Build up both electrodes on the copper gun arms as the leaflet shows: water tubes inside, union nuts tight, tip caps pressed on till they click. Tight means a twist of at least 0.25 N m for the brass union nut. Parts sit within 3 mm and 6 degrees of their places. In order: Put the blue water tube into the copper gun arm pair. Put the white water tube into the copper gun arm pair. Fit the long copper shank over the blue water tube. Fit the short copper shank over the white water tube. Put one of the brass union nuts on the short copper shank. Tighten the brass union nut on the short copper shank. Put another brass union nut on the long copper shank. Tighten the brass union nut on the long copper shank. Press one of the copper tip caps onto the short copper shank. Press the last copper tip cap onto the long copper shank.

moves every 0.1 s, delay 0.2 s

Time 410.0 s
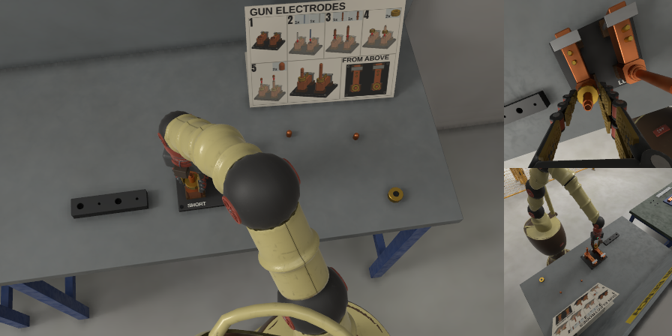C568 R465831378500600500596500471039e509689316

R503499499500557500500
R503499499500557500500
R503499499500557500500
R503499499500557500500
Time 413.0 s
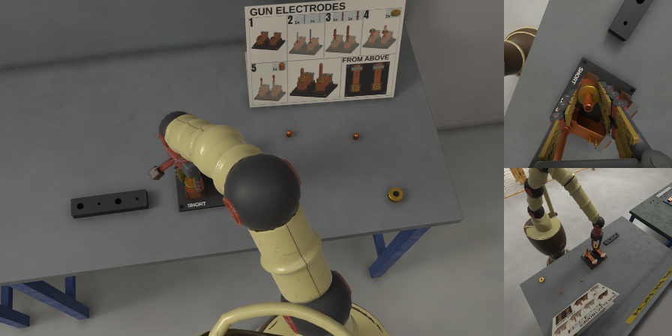C568 R465831378500600500433500574043e509689316

R502499500500482500500
R501498499499461500500
R501498499499448500500
R501498499500445501500
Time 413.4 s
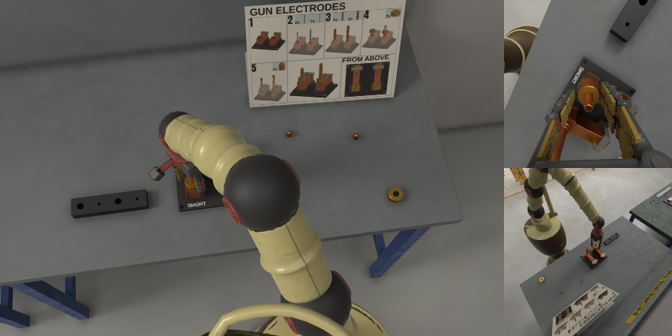C568 R465831378501600500426500568050e509689316

R501499499500445501500
R502498500500445500500
R502499500500445500500
R501499500500445500500
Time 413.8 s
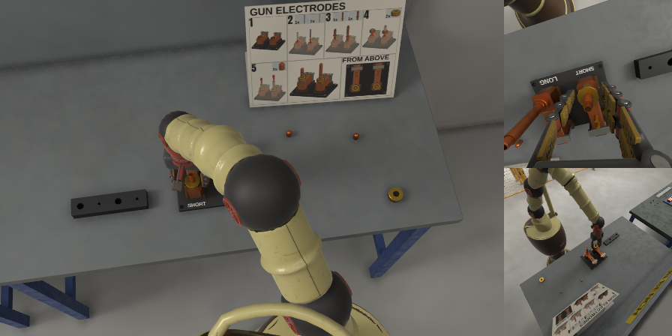C568 R465831378500600500400500497050e509689316

R501499499500445500500
R501498499500445500500
R502498499500445500500
R502498499500445500500
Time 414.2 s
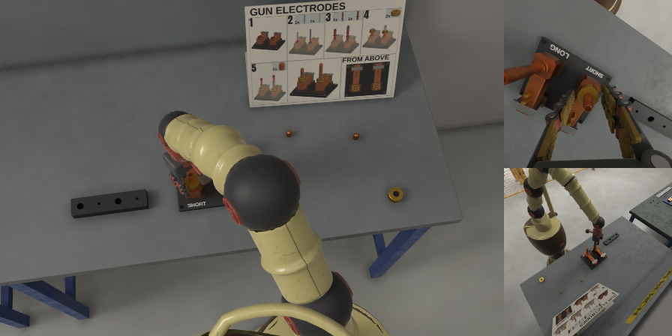C568 R465831378501600500425500434050e509690316

R501498500500445500500
R501498500500445501500
R501498500500445501500
R502498499500445500500
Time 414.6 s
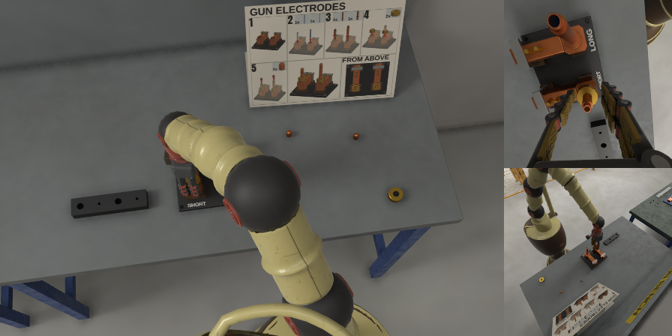C568 R465831378501600500505500400050e509690316

R501498499500445500500
R501498500500445500500
R501499500500445500500
R502499500500445500500
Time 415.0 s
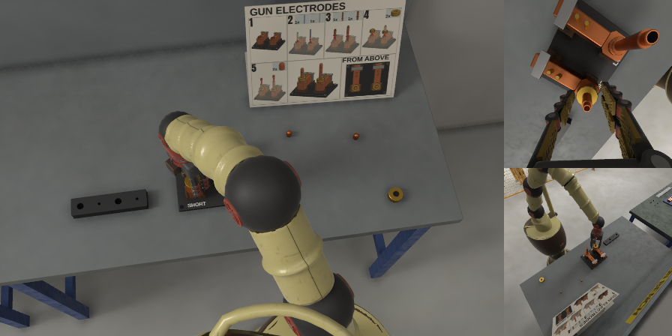C568 R465831378500600500575500434050e509690316

R502499499500445500500
R501498499500446500500
R501498499500463500500
R501498499500484500500
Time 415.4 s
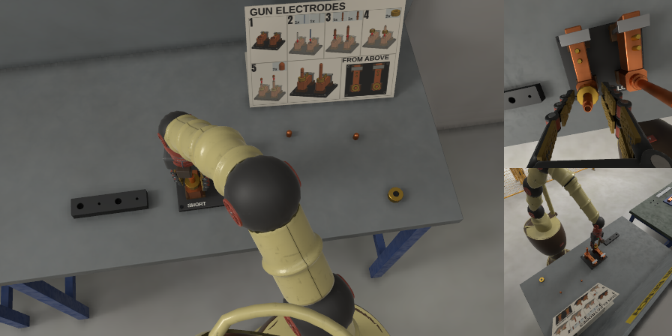C568 R465831378501600500600499508050e509690316

hold
hold
R502499500500500501478
hold
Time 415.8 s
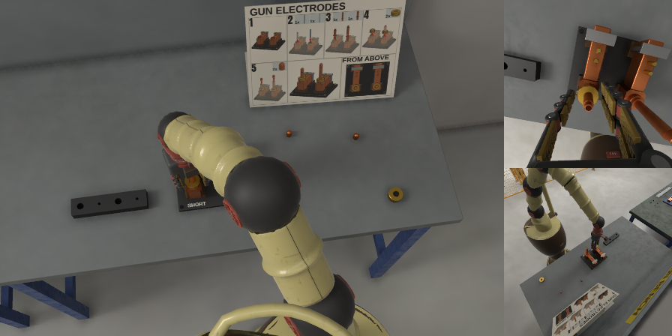C568 R465831378501600501591499541050e509690316

hold
R501498499
hold
hold
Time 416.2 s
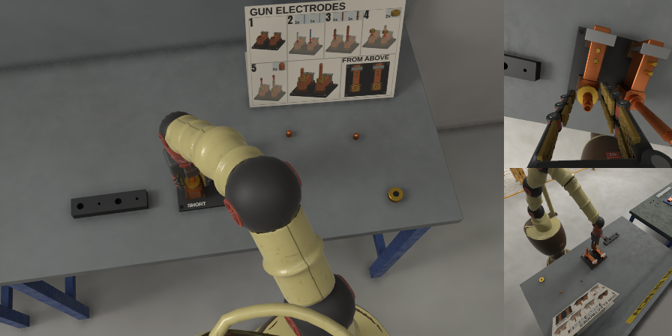C568 R465832378500600500591500541045e509690316

hold
hold
R502498499500502500500
R502498499500518500500
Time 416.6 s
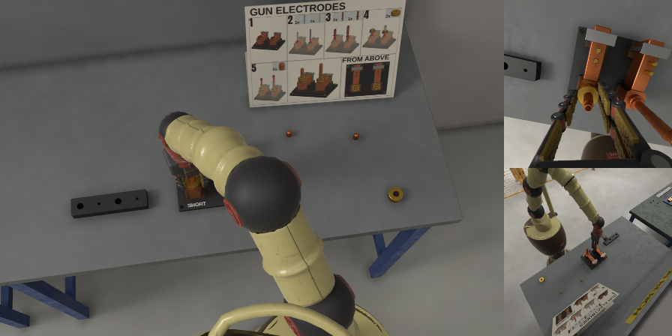C568 R465831378500600501591500541038e509690316

R502498499500538500500
R502498499500551500500
R502498499500554500500
R502498499500554500500
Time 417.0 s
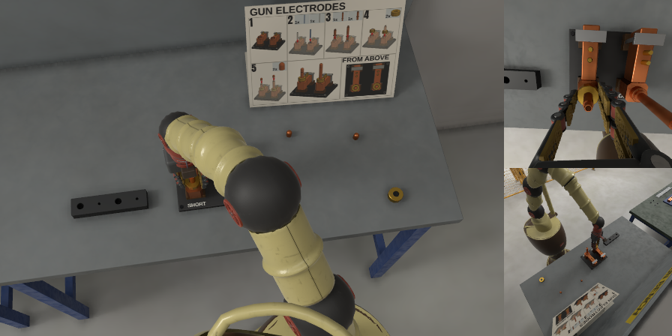C568 R465832378500600501599500516038e509690316

R502498499500554500500
R502498499500554500500
R502498499500554500500
R503498499500555500500
